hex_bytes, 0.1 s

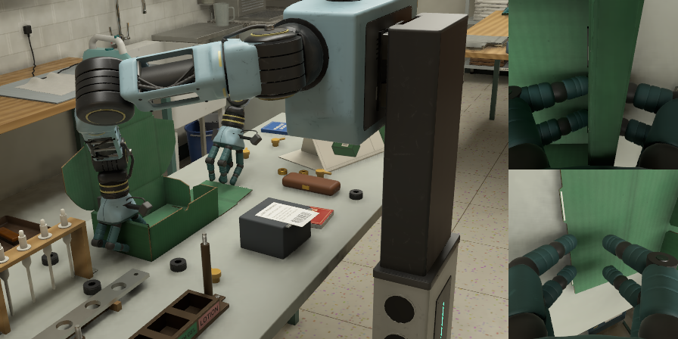R -107 628 1576, -22 91 -36, -47 -42 -77, 24, tips 19 -23 132, 19 17 130, -19 18 130, -19 -27 132. L -306 661 1244, 3 100 -6, -52 -3 -86, 3, tips 19 10 107, 19 -9 108, -19 -10 108, -19 9 108. Base. Camera 662, -1 36 93, 100 4 0

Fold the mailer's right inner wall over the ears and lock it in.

7FF8857AF8487F0804E9C800800800800800800800800800800800800800800800800800800FFF800800800800800800800800800800800800800800800
